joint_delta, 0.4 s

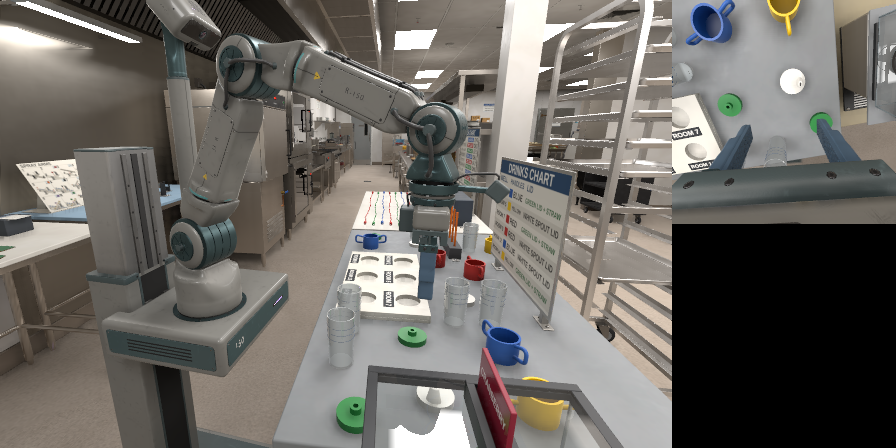R joints 13 21 -2 93 1 67 -15, 547 -126 201, -1 0 -100, -1 -100 0, 77. Torso joints 499. Base. Camera 537 -639 422, -25 93 -26, 97 25 0

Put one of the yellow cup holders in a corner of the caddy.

R496646503346507504511500
